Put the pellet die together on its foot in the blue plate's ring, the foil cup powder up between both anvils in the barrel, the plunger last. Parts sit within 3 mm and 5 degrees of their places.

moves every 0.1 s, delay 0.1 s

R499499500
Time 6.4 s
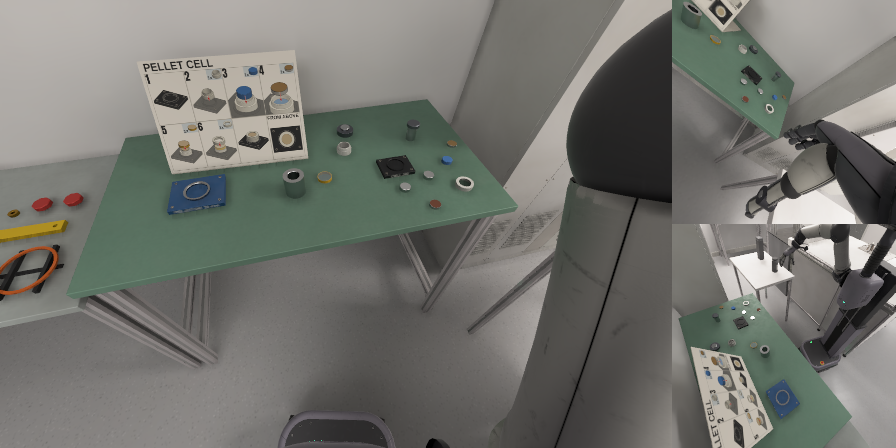C552 R604581311500600500503500600081t513490603i518589604m503590605r489590602e537515274

R498500500
R497504500498499501500
R494512500495498504500e506501501
R490521500491496507500e511501502
R485530500486494509500e517501503
R480538499482492511500e521502504
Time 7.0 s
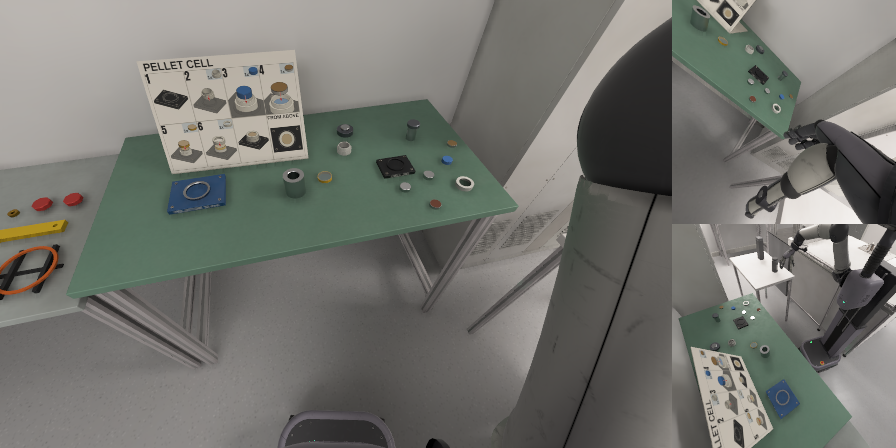C552 R602585311495600494500506600081t513490603i518589604m503590605r489590602e539515275

R475544498479489513500e526504505
R471548498477486514500e531506505
R468548498476484514500e536507505
R466547499476481512500e539509504
R465543501477478510500e542511503
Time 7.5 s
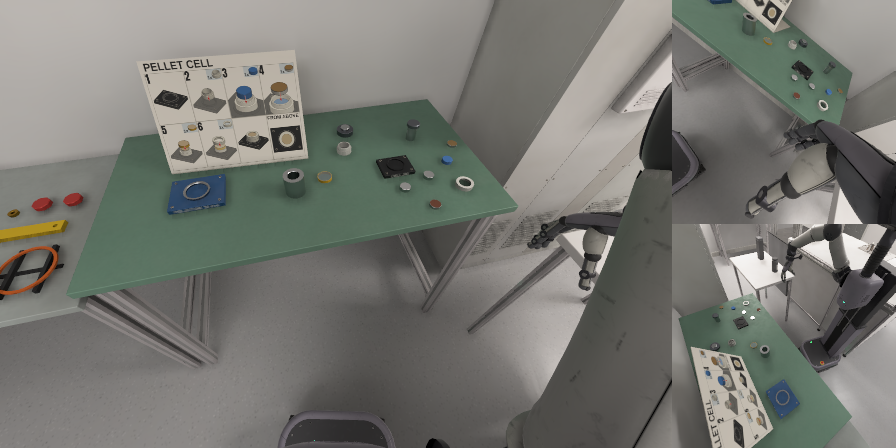C552 R592603310481591463480533592081t513490603i518589604m503590605r489590602e549517276

R466539505481476507500e544514502
R468533512486475504500e546517500
R471527521492474501500e547520498
R474519531499475499500e548522495
R478509541507478496500e548524493
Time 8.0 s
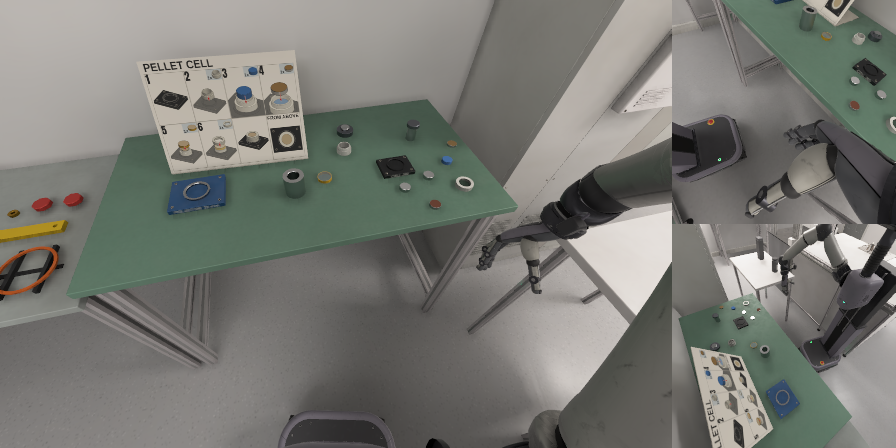C552 R580617313492578438449550570081t513490603i518589604m503590605r489590602e566523277

R483499552515482494500e546525490
R489488560521488492500e544527488
R496480564525495491500e541529488
R502475564527503491500e538531489
R509475561526511492500e533533491
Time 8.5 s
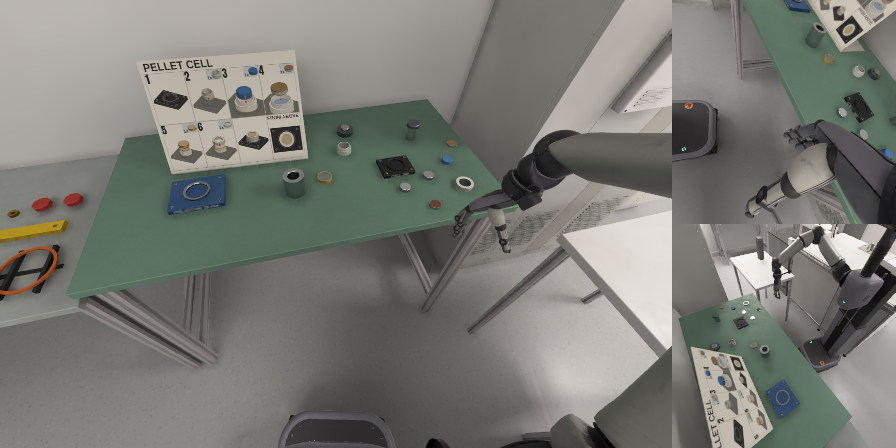C552 R575616335510589456440541569081t513490603i518589604m503590605r489590602e584533274

R514477556524519494500e528533494
R519482549520525495500e524534496
R522487542518529497500e520532498
R525492536515531499500e517531499
R526494531514531500500e514528498
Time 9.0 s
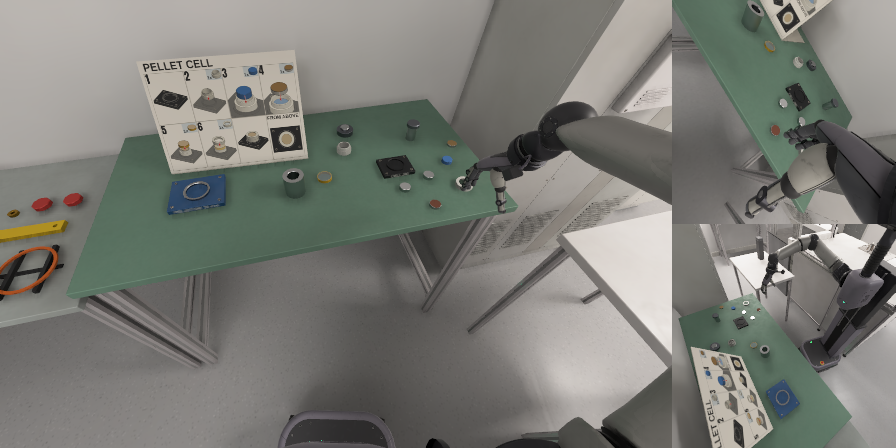C552 R582609356509598480466522591081t513490603i518589604m503590605r489590602e595545272

R527495526513529502500e512525498
R527495521512527502500e510522497
R525495516511523502500e509519495
R522495512510519502500e507515496
R518495509508515502500e505510497
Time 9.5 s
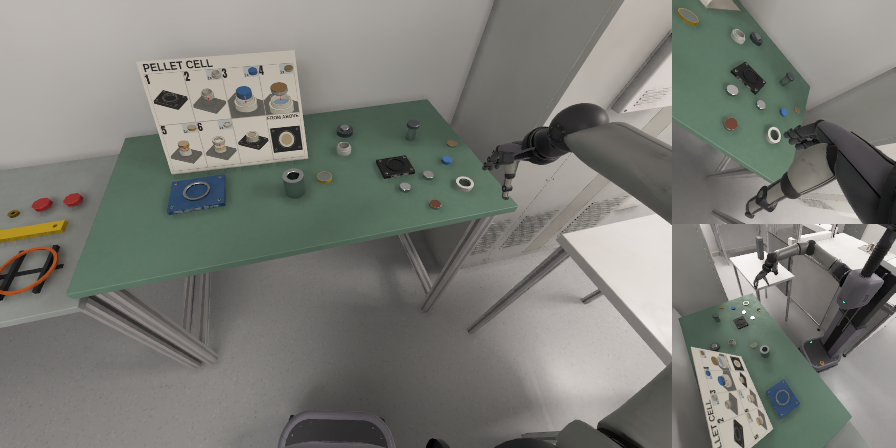C552 R592607366502600494502506600081t513490603i518589604m503590605r489590602e599555271

R512496506505510501500e503507498
R507498503503506500500
hold
hold
hold
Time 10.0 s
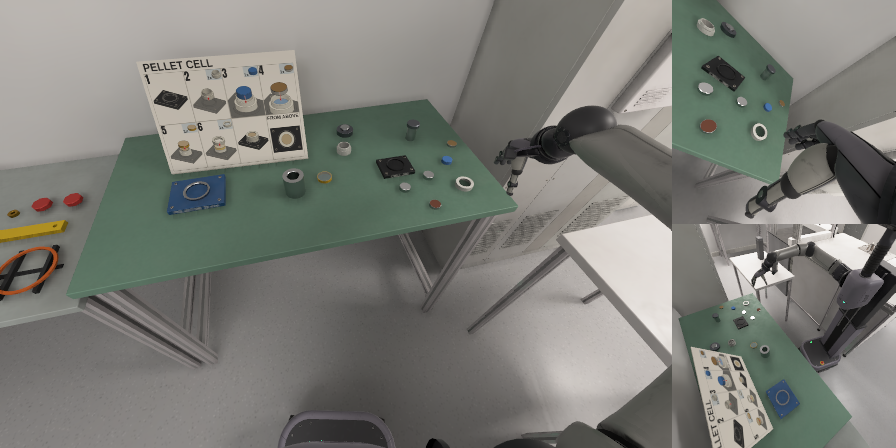C552 R596607368500600500514500599081t513490603i518589604m503590605r489590602e601558271

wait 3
R498498499
hold
R497498499
R498498499
hold
hold
R499499499
